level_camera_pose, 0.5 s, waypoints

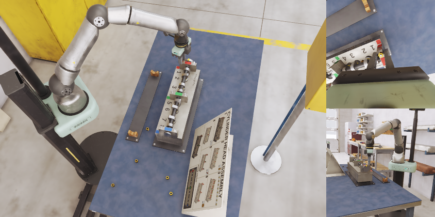R 11 1167 973, 0 100 0, 53 0 84, 21. Base. Camera 1347, -6 86 51, 100 7 0
R503792493500600500553500584021 B500500500

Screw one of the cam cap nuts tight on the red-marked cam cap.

R503792493500600500445500583021
